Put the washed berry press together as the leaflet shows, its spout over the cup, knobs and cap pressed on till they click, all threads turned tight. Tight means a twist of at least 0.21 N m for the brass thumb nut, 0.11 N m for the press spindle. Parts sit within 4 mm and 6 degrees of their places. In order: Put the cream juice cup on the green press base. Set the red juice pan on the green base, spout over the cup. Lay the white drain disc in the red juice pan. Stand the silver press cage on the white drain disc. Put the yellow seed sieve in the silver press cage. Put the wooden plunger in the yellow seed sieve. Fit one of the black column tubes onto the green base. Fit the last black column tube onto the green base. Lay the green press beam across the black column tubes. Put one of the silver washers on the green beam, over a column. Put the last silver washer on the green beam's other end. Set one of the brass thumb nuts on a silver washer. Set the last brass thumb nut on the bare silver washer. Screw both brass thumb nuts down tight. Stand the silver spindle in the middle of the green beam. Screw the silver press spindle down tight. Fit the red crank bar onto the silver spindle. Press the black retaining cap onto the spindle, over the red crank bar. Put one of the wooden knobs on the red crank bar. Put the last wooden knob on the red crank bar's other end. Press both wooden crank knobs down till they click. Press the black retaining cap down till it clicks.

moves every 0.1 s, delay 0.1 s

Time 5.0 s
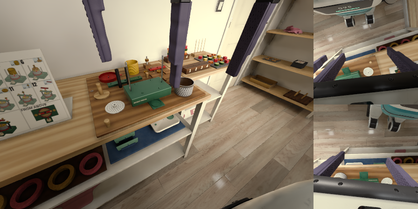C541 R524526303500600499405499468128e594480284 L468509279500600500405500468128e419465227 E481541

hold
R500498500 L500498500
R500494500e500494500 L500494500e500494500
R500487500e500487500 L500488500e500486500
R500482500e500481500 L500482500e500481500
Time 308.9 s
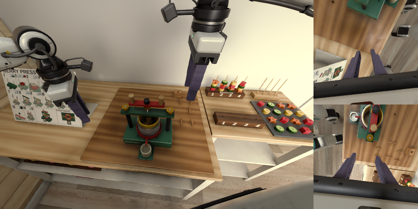C545 R527557323500600500510500599060e597503299 L430586321500600500540500409031e384524262 E486545

hold
hold
hold
hold
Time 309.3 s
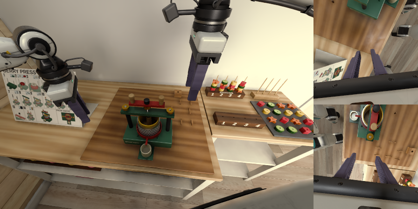C545 R527557323500600500510500599060e597503299 L430586321500600500540500409031e384524262 E486545

hold
hold
hold
hold
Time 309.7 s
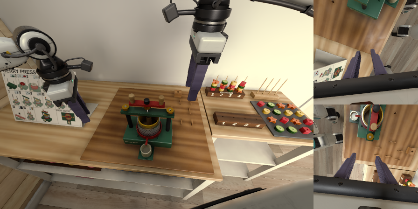C545 R527557323500600500510500599060e597503299 L430586321500600500540500409031e384524262 E486545

done
